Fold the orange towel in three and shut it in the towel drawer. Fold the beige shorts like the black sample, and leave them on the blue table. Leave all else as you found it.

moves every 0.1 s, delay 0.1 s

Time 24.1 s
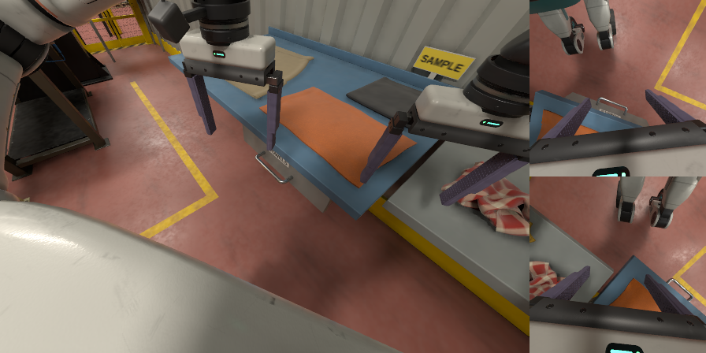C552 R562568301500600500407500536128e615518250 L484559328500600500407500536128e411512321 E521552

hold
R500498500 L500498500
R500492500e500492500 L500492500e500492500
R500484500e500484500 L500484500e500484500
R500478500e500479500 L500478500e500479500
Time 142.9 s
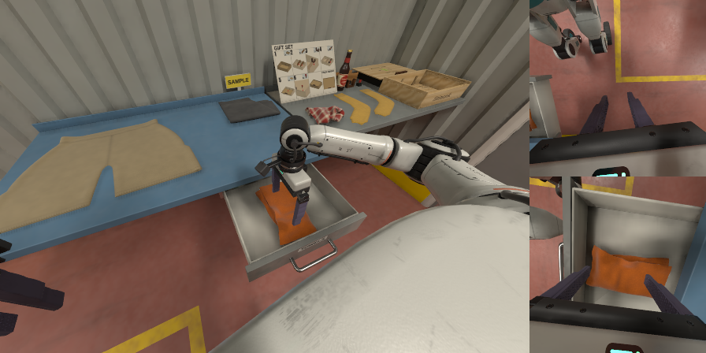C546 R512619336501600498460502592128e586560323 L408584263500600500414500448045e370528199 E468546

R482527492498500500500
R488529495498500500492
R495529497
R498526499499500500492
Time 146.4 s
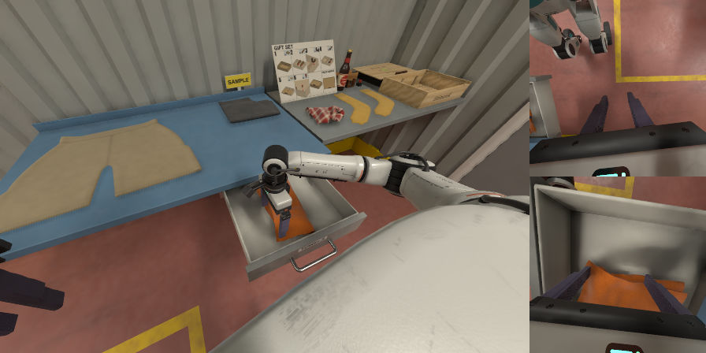C546 R504636335501600499460502591126e577569323 L408584263500600500414500448045e370528199 E468546

R513466498
R521467495500500500500
R526470492
R527476490
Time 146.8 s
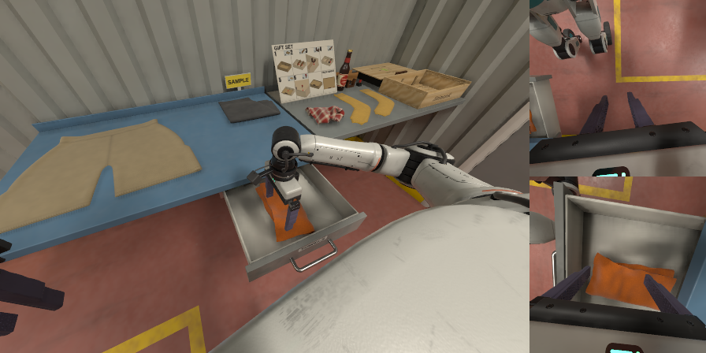C546 R509621334500600500460500591126e584563324 L408584263500600500414500448045e370528199 E468546

R517486493
R506496497
hold
hold
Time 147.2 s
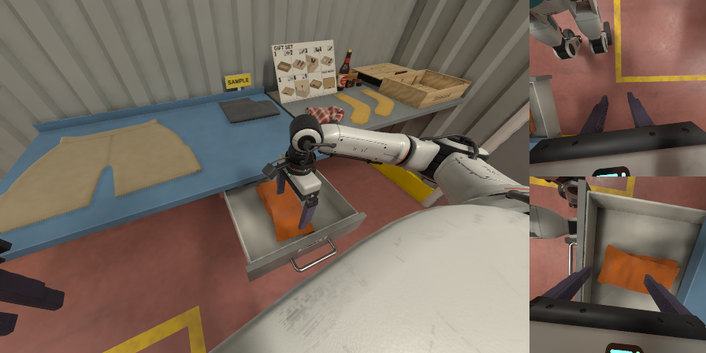C546 R517614331499600500459500591126e591557321 L408583263500600500414500448045e370528199 E468546

R497500500500492500492
R495500500500484500500
R494500500500481500500
R494501499500481500500
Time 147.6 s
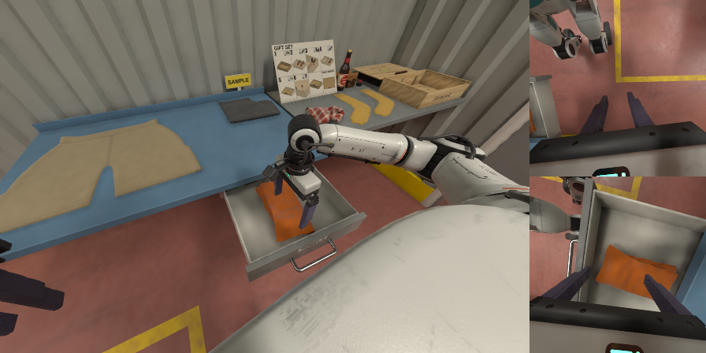C546 R516615331500600500449500586125e590558322 L408584263500600500414500448045e370528199 E468546

R494502499500481500492
R493502499500482500500
R493503499500482500492
R494504499500482500500
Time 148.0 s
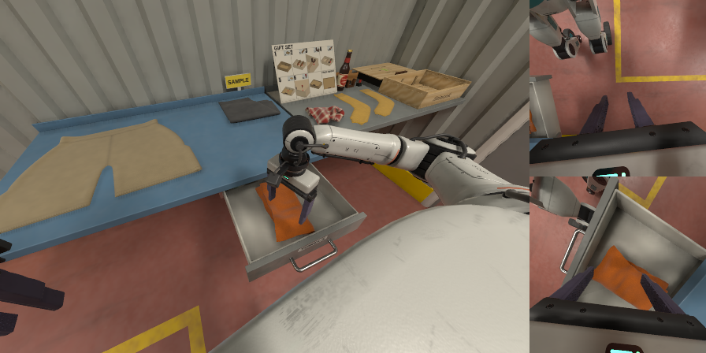C546 R513615331500600500426500568110e587559323 L408584263500600500414500448045e370528199 E468546

R495504500500482500492
R495504500501482500500
R495506500501481500492
R495506499500481500500
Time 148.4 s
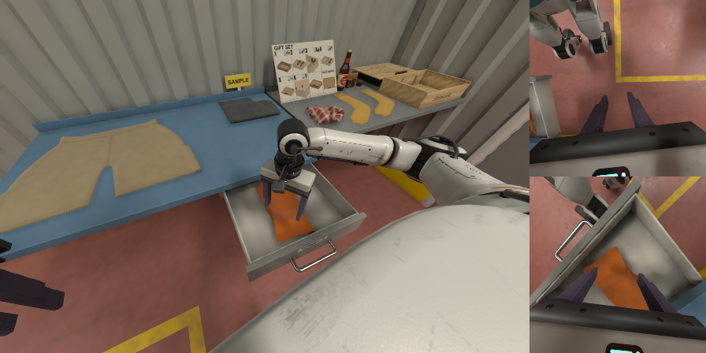C546 R511617331500600500410500545094e585560324 L408584263500600500414500448045e370528199 E468546

R496506500500482500492
R497507500500482500500
R497507500500482500492
R497506500500482500500
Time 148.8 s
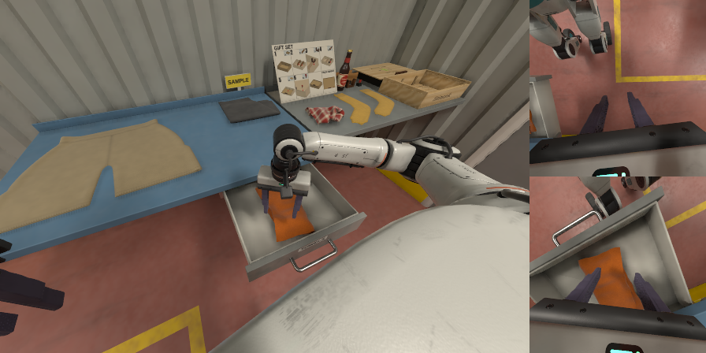C546 R509620331500600500401500517078e583560325 L408584263500600500414500448045e370528199 E468546

R498506500500481500492
R498507500500481500500
R498507500500482500492
R498506500500483500500
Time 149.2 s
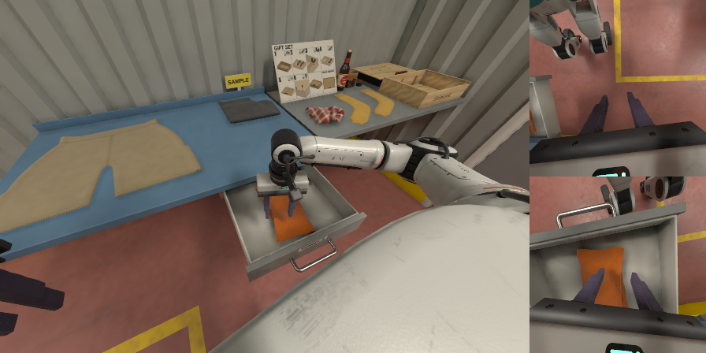C546 R508623331500600500401500488062e582561325 L408584263500600500414500448045e370528199 E468546

R499506500500490500496
R499505500
hold
R500501500500500500500
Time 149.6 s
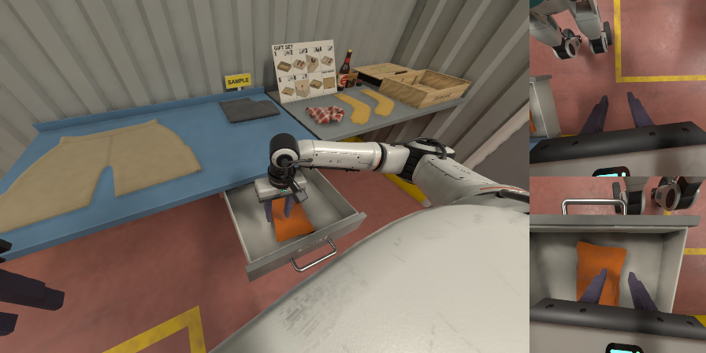C546 R507625331500600500404500472050e582561325 L408584263500600500414500448045e370528199 E468546

hold
hold
R500510499501500498500
R499519498501500496500
R499523498501500495500
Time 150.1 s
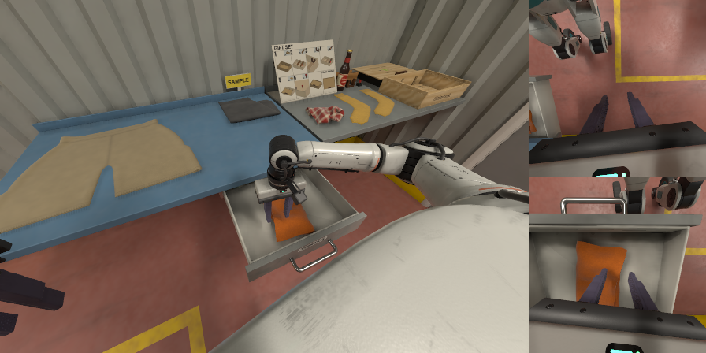C546 R507627331501600501404501472050e581562325 L408584263500600500414500448045e370528199 E468546

R500522499502500495500
R500518499
R500513499
R500508500500500500500
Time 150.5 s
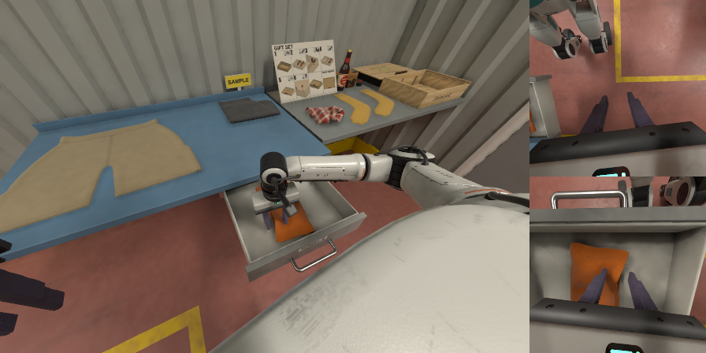C546 R507637330508600502404508472050e577567325 L408584263500600500414500448045e370528199 E468546

hold
hold
R500501500500500500495
hold
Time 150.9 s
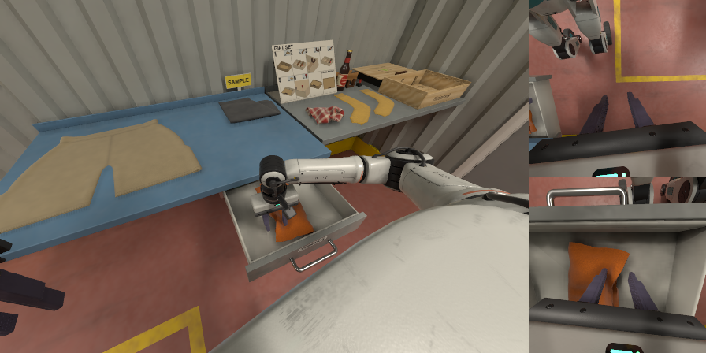C546 R507638330508600502404509472050e576567325 L408584263500600500414500448045e370528199 E468546

R500501500
hold
R500501500500500501495
hold
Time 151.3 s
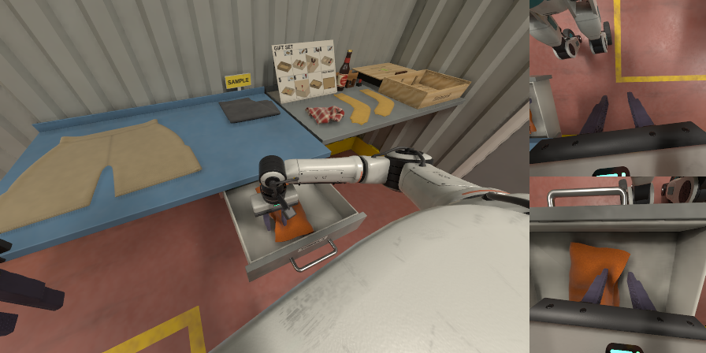C546 R507638330509600503404509472045e576567325 L408584263500600500414500448045e370528199 E468546

R500501500499500500495
hold
R500501499500500501495
hold
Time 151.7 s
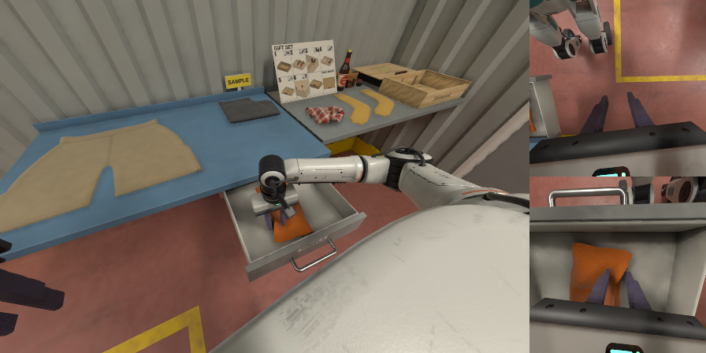C546 R507638330509600502404509472036e576567325 L408584263500600500414500448045e370528199 E468546

R500501500500500500497
hold
hold
R500501499499500501495
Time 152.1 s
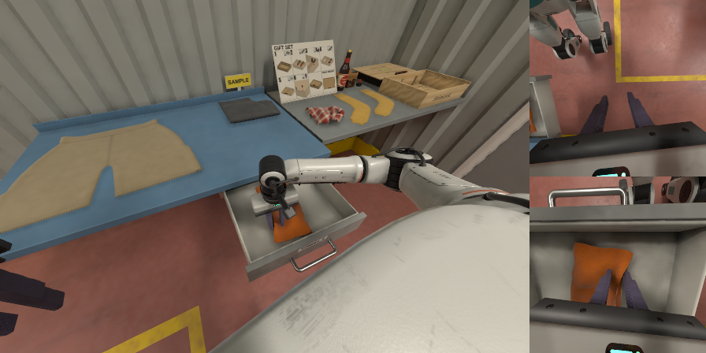C546 R507638330509600503404509472029e576567325 L408584263500600500414500448045e370528199 E468546

hold
R500501500500500501495
hold
R500501499500500500495
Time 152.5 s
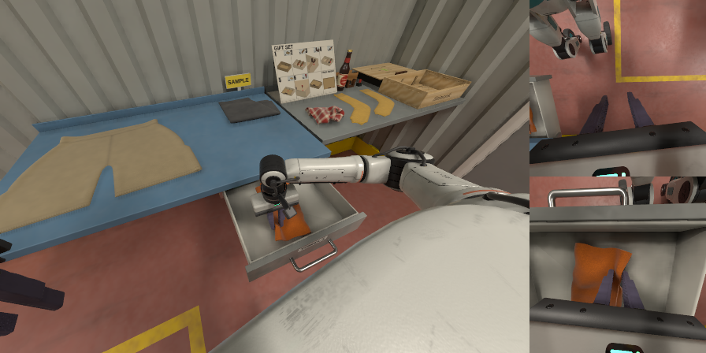C546 R507638330508600503404509472020e576567325 L408584263500600500414500448045e370528199 E468546

hold
R499502499499500500495
hold
R500502500500500500496
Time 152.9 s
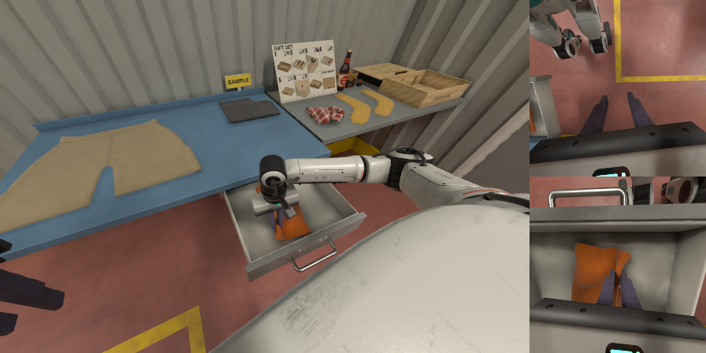C546 R507638330509600503404509473014e576567325 L408584263500600500414500448045e370528199 E468546

hold
R500502499500500501496
hold
R500502499499500500504
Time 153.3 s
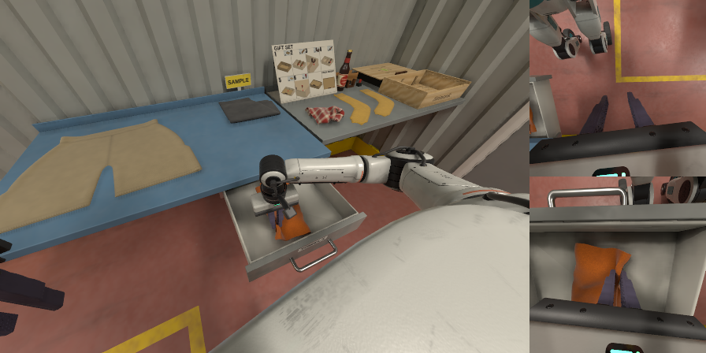C546 R507638330508600503404509473012e576567325 L408584263500600500414500448045e370528199 E468546

hold
hold
R501497500
R501492500
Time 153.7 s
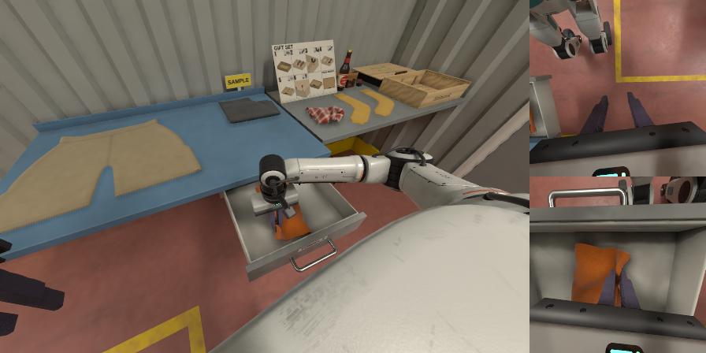C546 R507637330509600502404509473011e576567325 L408584263500600500414500448045e370528199 E468546

R501487501
R501482503500500500504
R502481503
R502484503
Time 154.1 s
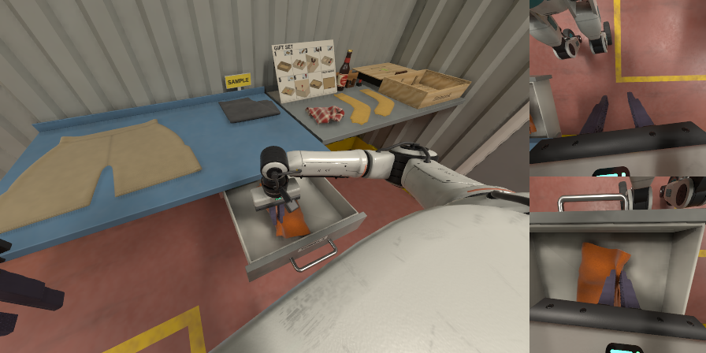C546 R507631331508600502404508473011e577565326 L408583263500600500414500448045e370528199 E468546

R501490502
hold
R500500500
hold
hold
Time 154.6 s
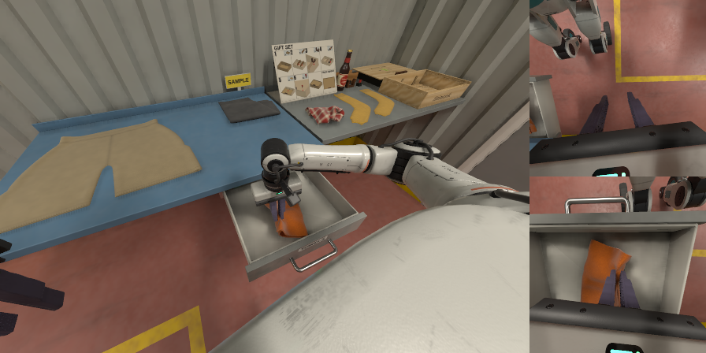C546 R508627331508600502404509473010e577563326 L408583263500600500414500448045e370528199 E468546

hold
R499505499
R498510498
R497514497
R496515496
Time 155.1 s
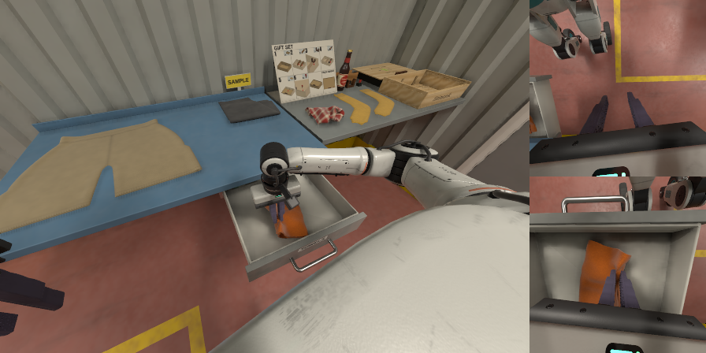C546 R507630331508600502404509473010e577564326 L408584263500600500414500448045e370528199 E468546

R496514495
R496512496
R497509497
R498506498
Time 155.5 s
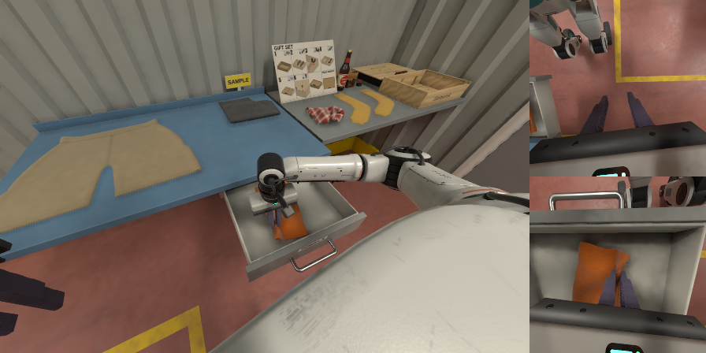C546 R506636329509600502404509473010e575567326 L408584263500600500414500448045e370528199 E468546

hold
R500502499
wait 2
R499501499500500500540
R497501498500500501540
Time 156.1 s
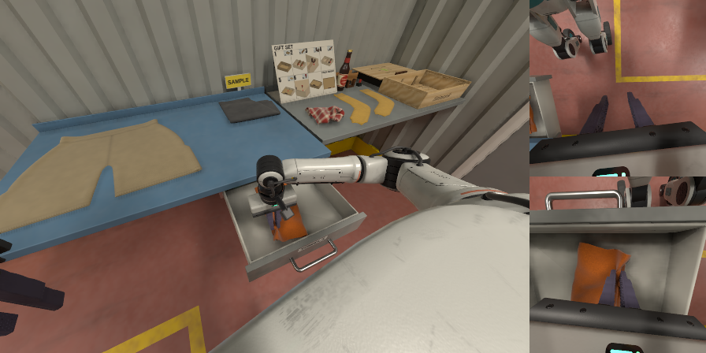C546 R505637329508600502404509473010e575567325 L408584263500600500414500448045e370528199 E468546

R492500496499500502540
R489499495499500503540
R490496496499500504540
R493491497499500504534
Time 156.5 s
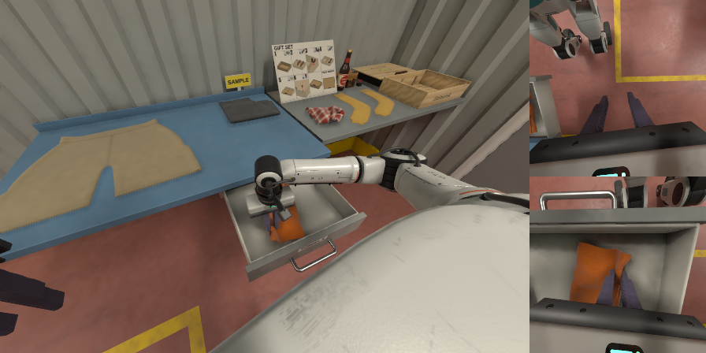C546 R502637327506600502404506473026e573568325 L408584263500600500414500448045e370528199 E468546

R497482498499500504500
R501474499499500503500
R506470498499500502500
R512469497
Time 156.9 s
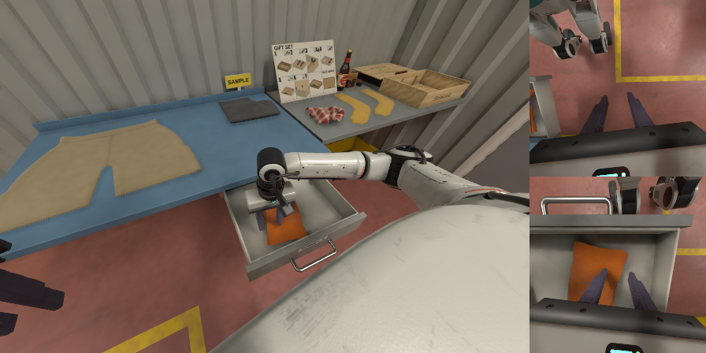C546 R501629326501600501404501473050e576565326 L408584263500600500414500448045e370528199 E468546

R519470494
R522472493
R515483495
hold
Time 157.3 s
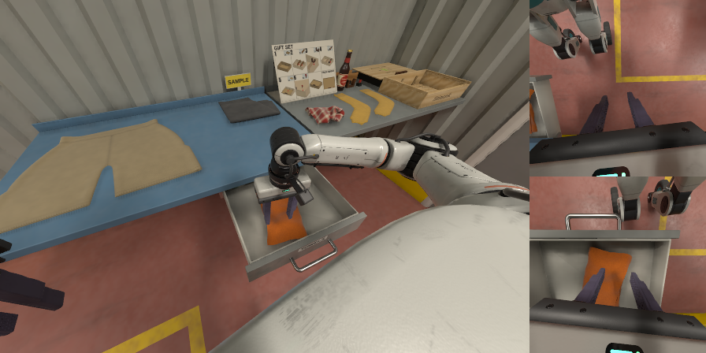C546 R508616324499600500404500473060e583559326 L408584263500600500414500448045e370528199 E468546

hold
hold
R509497502500498502495
R519495504499497504500
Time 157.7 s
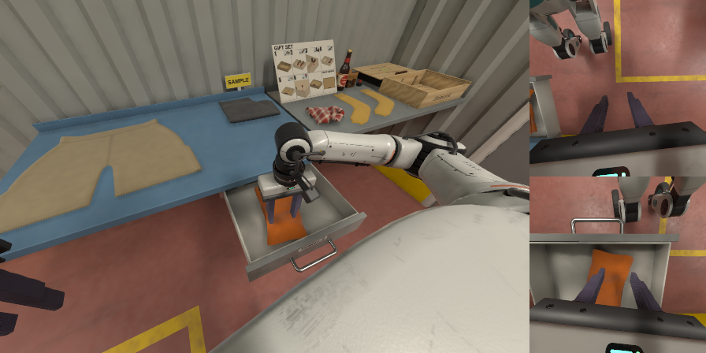C546 R510615324500600500404500473060e584558325 L408584263500600500414500448045e370528199 E468546

R524494504499498505500
R524494503499498505500
R525494502499498505500 L499500500
R527494501499497505495
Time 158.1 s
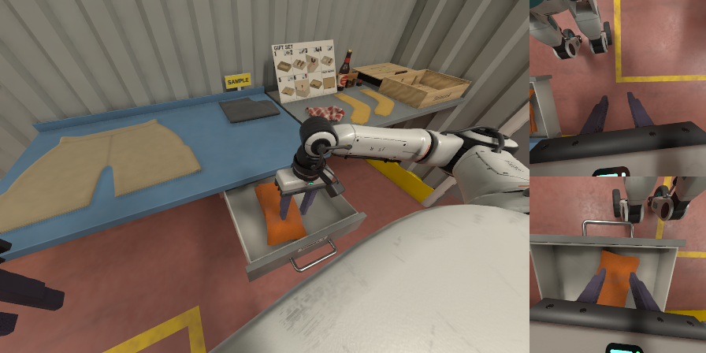C546 R519612325493600499405493469055e598550318 L408584263500600500414500448045e370528199 E468546

R528493499499497505500
R528493498499498504495
R528493496499498504500
R529494494499498505495
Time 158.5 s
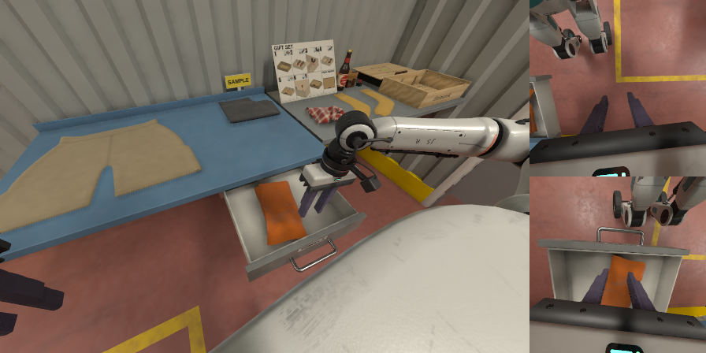C546 R531609325485599497407485466045e613536306 L408583263500600500414500448045e370528199 E468546

R529495492499498505500
R528495490499497505495
R528496489499497505500
R528498487499498504495
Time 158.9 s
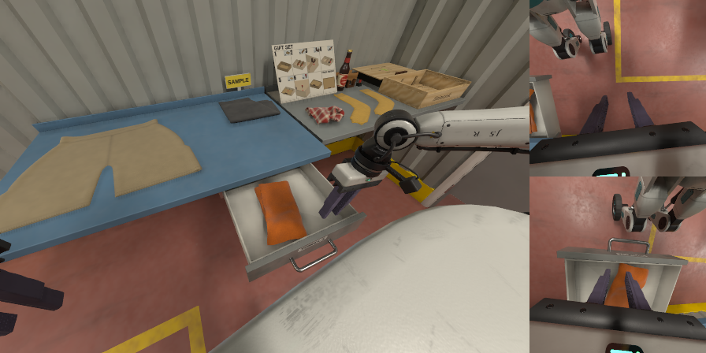C546 R544607321478597495410478462035e621519289 L408584263500600500414500448045e370528199 E468546

R527502485
R525506484500499501495e502486471
R521513484
R517519486500500500495
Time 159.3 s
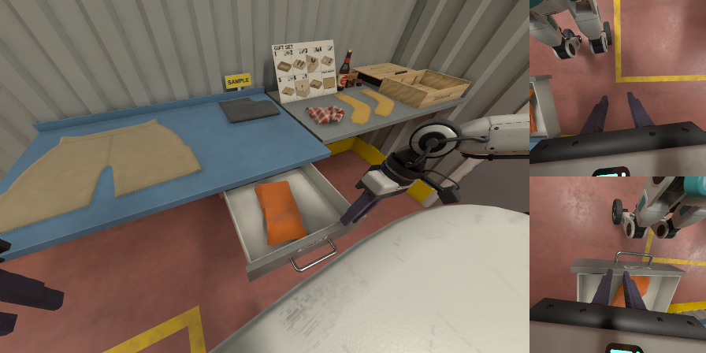C546 R555608315474596494412474460025e623509273 L408584263500600500414500448045e370528199 E468546

R510524490
R505527495500500499495
R501527499
R498526500500500499495
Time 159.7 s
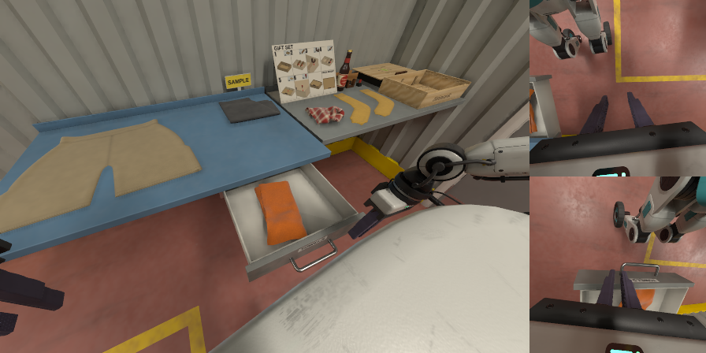C546 R560618311474596495412474460015e623508273 L408584263500600500414500448045e370528199 E468546

R497525502
R497523504500500500497
R496514507
R495504511502501501497
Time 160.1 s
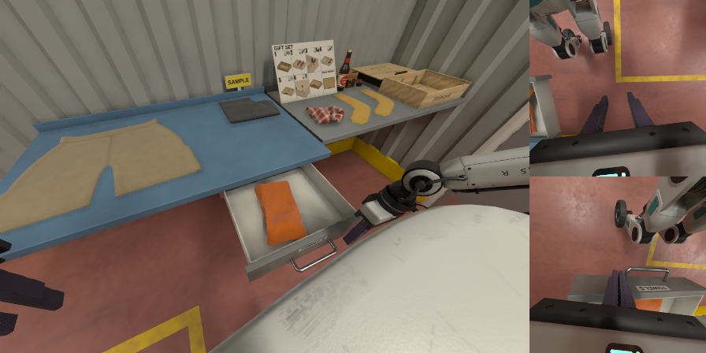C546 R559629311474596494412474460002e622514282 L408584263500600500414500448045e370528199 E468546

R494500514503501501500
R493500515503501500500
R492500518504501500500
R489500523506501501500
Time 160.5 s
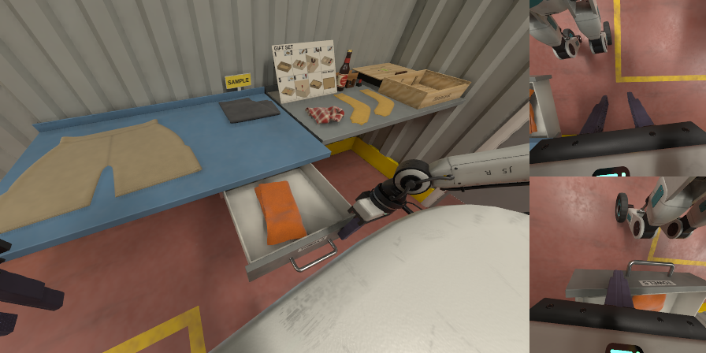C546 R557630317473596497412474461000e622517285 L408584263500600500414500448045e370528199 E468546

R488501528508502501500
R486501531509502501500
R485500534510502501500
R483500536511502502500
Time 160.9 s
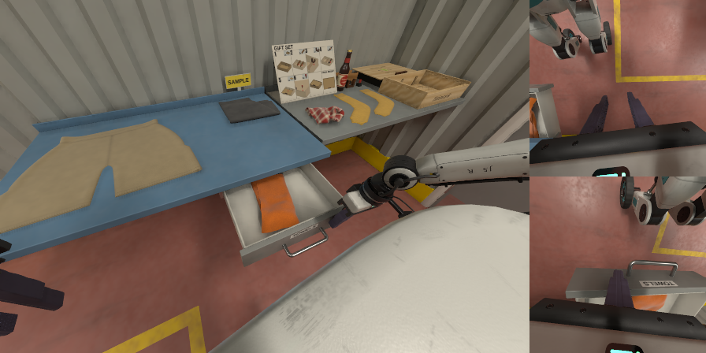C546 R552631328473596508411478460000e621521290 L408584263500600500414500448045e370528199 E468546

R483500537511502502500
R483501537510502501500
R484501537510502501500
R484501536511502502500
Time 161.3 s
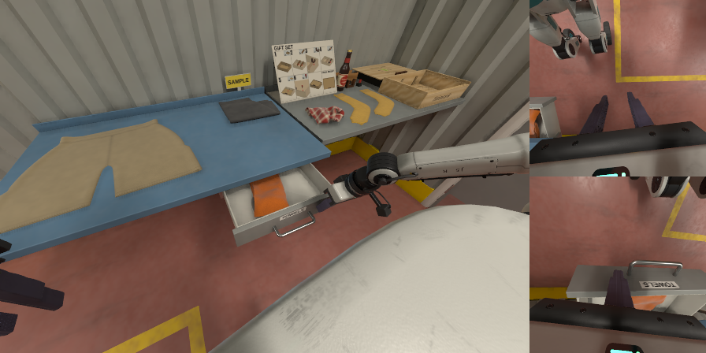C546 R544631344471593524410483460000e619528296 L408584263500600500414500448045e370528199 E468546

R484501536511501502500
R484501536510501501500
R485501535510501501500
R486501532509501501500
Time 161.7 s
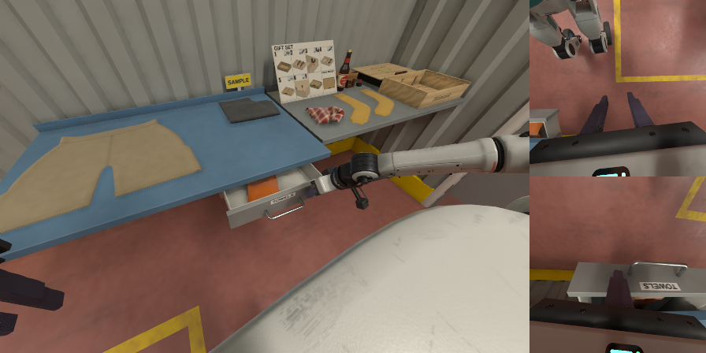C546 R537631360470587539409487459000e615536303 L408584263500600500414500448045e370528199 E468546

R488500528508501501500
R489500525506501501500
R490500523504500501500
R491500520
